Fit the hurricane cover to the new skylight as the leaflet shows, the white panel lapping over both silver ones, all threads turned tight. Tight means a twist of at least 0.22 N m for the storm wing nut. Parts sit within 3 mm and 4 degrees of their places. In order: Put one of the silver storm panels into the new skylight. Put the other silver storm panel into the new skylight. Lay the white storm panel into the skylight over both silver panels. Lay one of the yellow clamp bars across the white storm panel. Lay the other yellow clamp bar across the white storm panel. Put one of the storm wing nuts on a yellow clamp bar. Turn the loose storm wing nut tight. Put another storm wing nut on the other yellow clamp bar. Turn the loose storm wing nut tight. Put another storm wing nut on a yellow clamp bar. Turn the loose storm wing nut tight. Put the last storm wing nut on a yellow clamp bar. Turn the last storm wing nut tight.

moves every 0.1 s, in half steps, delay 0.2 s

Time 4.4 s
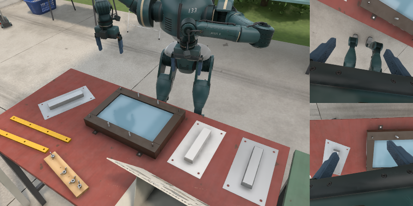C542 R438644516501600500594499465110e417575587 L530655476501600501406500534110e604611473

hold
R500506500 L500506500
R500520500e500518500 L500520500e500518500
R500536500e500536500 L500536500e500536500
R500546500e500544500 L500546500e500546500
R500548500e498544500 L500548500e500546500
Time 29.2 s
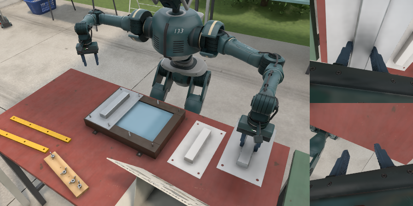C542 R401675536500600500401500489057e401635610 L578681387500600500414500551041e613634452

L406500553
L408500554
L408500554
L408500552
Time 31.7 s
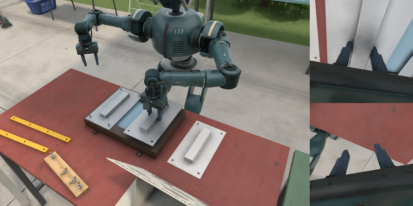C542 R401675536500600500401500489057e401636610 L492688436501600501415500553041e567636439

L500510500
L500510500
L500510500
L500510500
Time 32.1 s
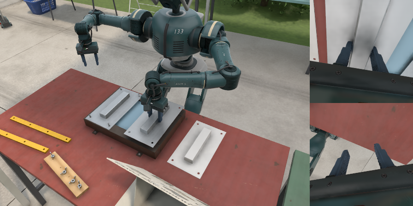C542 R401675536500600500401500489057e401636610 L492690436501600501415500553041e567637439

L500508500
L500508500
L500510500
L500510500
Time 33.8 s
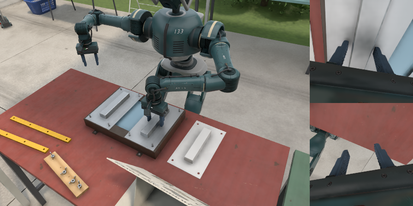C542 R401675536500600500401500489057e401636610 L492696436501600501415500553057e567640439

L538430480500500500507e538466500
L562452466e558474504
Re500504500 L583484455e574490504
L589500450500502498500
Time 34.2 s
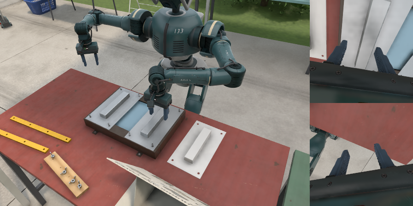C542 R401675536500600500401500489057e401636609 L500681432500600500415500553064e574633439

L589500450
L589506450500502500500
L589506450500502500500
L585520453
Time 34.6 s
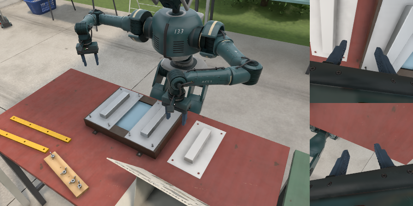C542 R401675536500600500401500489057e401636610 L517681422500600500416500554064e587633441

L576534458500502498500e549508520
L558556467e536512518
L538570478
L520566489500500500500
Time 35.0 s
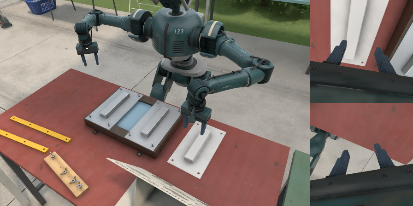C542 R401675536500600500401500489057e401636610 L536689412500600501417500555064e602636446

L509552495
L502530498
hold
hold
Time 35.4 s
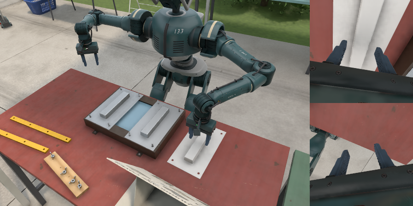C542 R401675536500600500401500489057e401636610 L539700410501600501417500555064e604640447

hold
hold
L498510502500500500494
L498520502500500500488
L500526500
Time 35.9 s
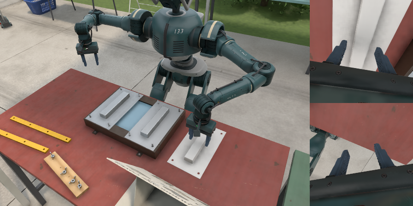C542 R401675536500600500401500489057e401636610 L538701410500600501417500555063e603640447

L502524500
L500524500
L500522498
L500514500
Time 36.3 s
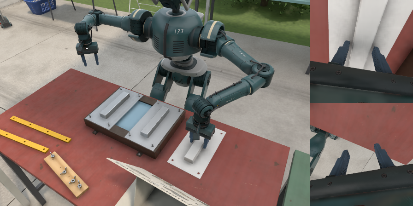C542 R401675536500600500401500489057e401636610 L538706410500600501417500555052e603642447

hold
hold
L500500500500500500460
L500500500500500500460
L500500500500500500460
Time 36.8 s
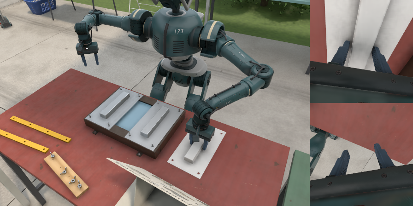C542 R401675536500600500401500489057e401636610 L538708410501600501417500555052e603643447

L500500500500500500460
L500500500500500500490
L500500500500500500490
L500500500500500500490
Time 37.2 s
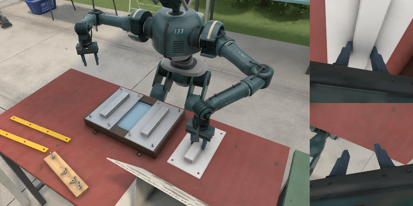C542 R401675536500600500401500489057e401636610 L538708410501600501417500555041e603643447

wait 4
L500472500
L500442500
L500412500e502466498
L495398503
L473402514
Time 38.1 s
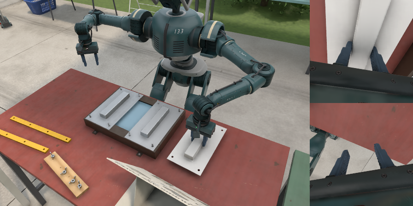C542 R401675536500600500401500489057e401636610 L538697410501600501417500555041e604639447

L449420528
L426454542
L410484552
L403500557e433494479
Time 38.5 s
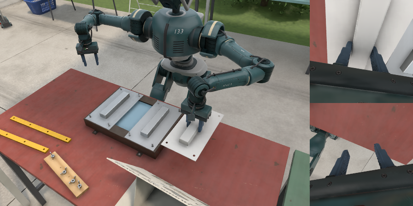C542 R401675536500600500401500489057e401636610 L531681414501600501417500555041e600635445

L403502557500498502500e430490482
L403500557
L404498555
L404498555502498500500
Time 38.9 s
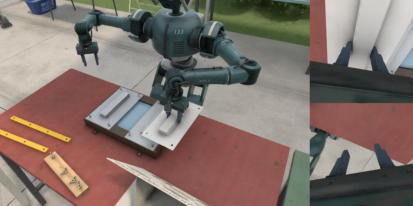C542 R401675536500600500401500489057e401637609 L507681428501600500416500554041e581633440

L406502555
L406502555
L404500555e407494511
L406500555e408494517
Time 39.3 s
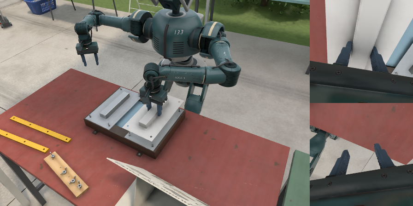C542 R401675536500600500401500489057e401637609 L489682439501600501415500553041e566633439

L412506552e413500522
L437524538500498500500e436508520
L466534521
L487524506
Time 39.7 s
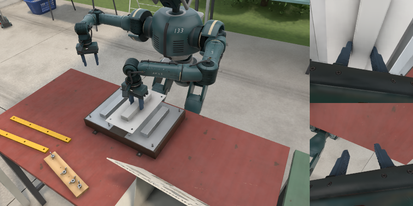C542 R401675536500600500401500489057e401635610 L468684451501600501415501553041e542633443

hold
hold
L502498500
hold
L500502500
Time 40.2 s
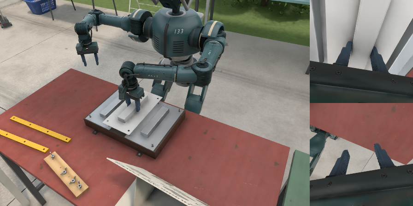C542 R401675536500600500401500489057e401636610 L467687452501600501415500553041e541635444

L500506500498500500500
L500510500
L500510502
L500510502
L500508500
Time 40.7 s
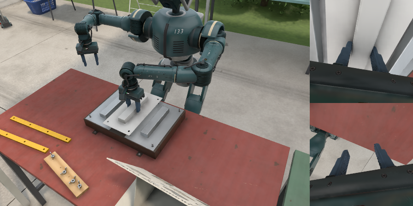C542 R401675536500600500401500489057e401636610 L467689452501600500415501553041e541635444

L500508500
L500508500
L500510500
L500510500
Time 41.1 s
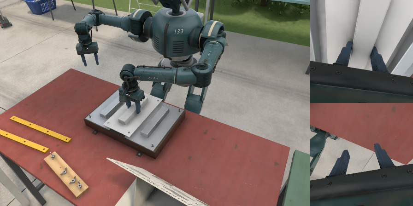C542 R401675536500600500401500489057e401636610 L467692452501600500415501553041e541637444

L500510500
L500508500
L500508500
L502508500
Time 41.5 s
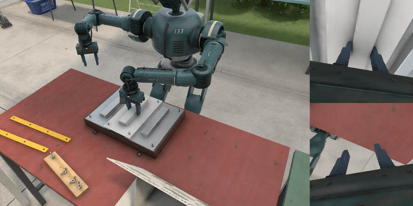C542 R401675536500600500401500489057e401636610 L467694452501600500415501553041e541638444

hold
hold
L500502500500500500516
hold
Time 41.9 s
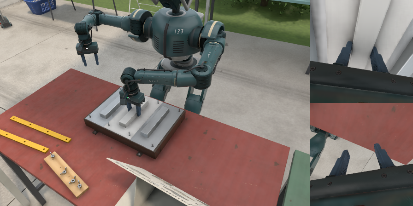C542 R401675536500600500401500489057e401636610 L467695452501600500415501553041e541639444

hold
hold
hold
hold
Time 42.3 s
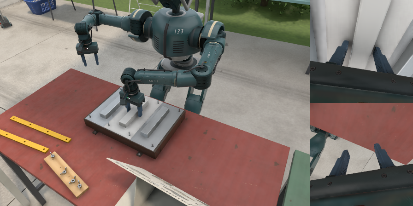C542 R401675536500600500401500489057e401636610 L467696452501600500415501553057e541639444

L500488500
L500466500
L510444500
L527430496
L550438490
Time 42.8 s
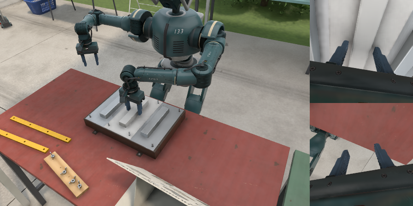C542 R401675536500600500401500489057e401636610 L467691452501600500415501553057e541637444

L575462488e574480480
L593484487e588490480
L598492486e596492486
L598494486500500500500e597498492
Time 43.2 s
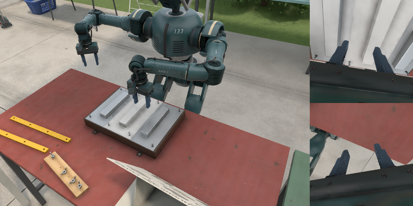C542 R401675536500600500401500489057e401635610 L483680450501600500415501553057e556631440

L596494486
L598494486
L598494486
L598494486
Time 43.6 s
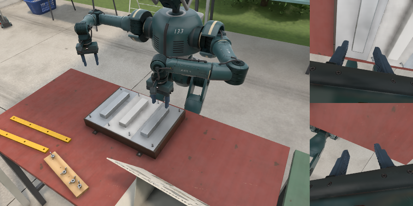C542 R401675536500600500401500489057e401636610 L504678447500600500415500553057e578632439

L596494486500500500500
L583496488
L562496490
L539496494
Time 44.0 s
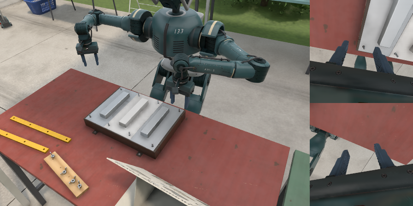C542 R401675536500600500401500489057e401636610 L524677444499600500415500553057e599633444

hold
L504500499
hold
hold
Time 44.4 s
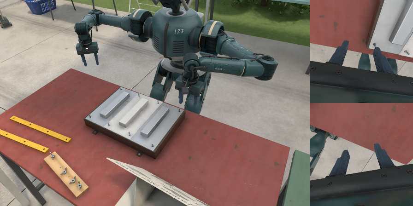C542 R401675536500600500401500489057e401636610 L529676443500600500415500553057e604633447

B500499502
B499496508
B497492517
B495487526
B493483535
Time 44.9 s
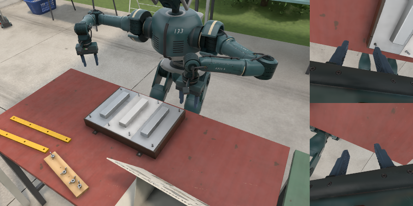C542 R400675534500600500401500486057e399636608 L531676444500600500414500551057e605633450

B493479543
B492475551
B491471557
B490469562
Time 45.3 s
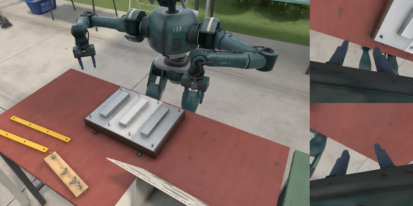C542 R398675525500600500404500474057e387636598 L539676453500600500408500539057e611633468

B489467567
B489465571
B489463575
L498500500 B489462577
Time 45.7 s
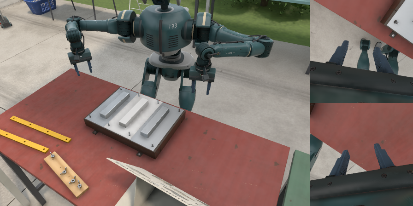C542 R396675511500600500411500455057e370636580 L548676468500600500402500520057e617633498

B488462578
B488462577
B488462576
B489463573
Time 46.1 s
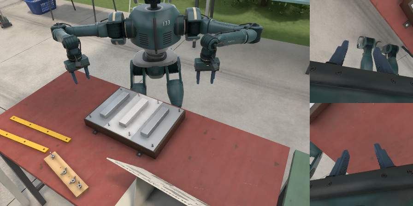C542 R397675496500600500422500437057e359636561 L555676486500600500400500499057e616633524

B489466569
B490468564
B491471560
B492474554
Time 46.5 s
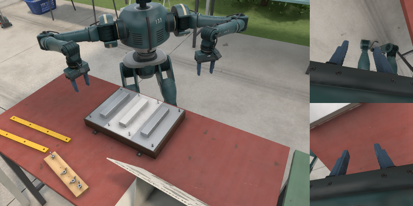C542 R402675479500600500440500420057e349636530 L558676507500600500403500475057e606633564

B492477547
B493481538
B495485530
B496490522
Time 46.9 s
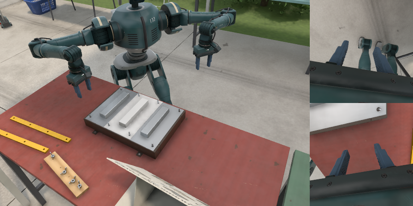C542 R406675470500600500451500413057e347636515 L557676519500600500407500462057e599633580

B498494513
hold
hold
hold
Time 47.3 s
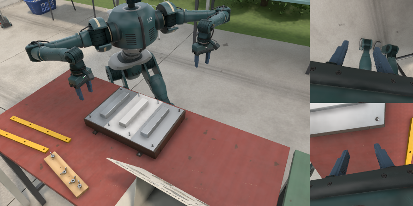C542 R409675467500600500456500410057e347636507 L556676524500600500410500457057e593633589

R500500500
hold
hold
hold
R479502490500500500491
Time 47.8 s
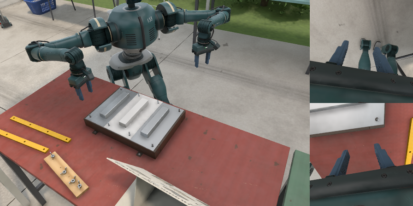C542 R409675467500600500456500410057e347636507 L556676524500600500410500457057e593633588

R455506478
R431508466
R416510460
R408510456
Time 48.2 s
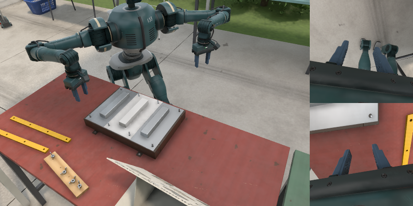C542 R400676462500600500456500410048e345637511 L556676524500600500410500457057e593633588

R408510456
R406512454
R406512456
R408514456e502504502
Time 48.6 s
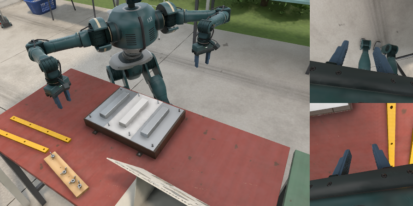C542 R380679453501600500456501410048e342637516 L556676524500600500410500457057e593633588

R414520457e503506494
R423536461500498500500
R434554469
R455570478
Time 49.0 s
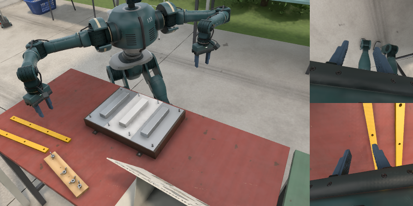C542 R361684443502600500456501410048e343638516 L556676524500600500410500457057e593633588

R474578488
R489570494
R498554498
R502530500
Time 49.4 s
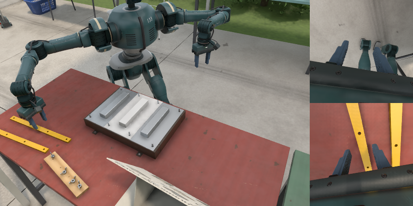C542 R354699440501600500456501410048e343638514 L556676524500600500410500457057e593633588

R500510500
R500500500498500500500
hold
hold
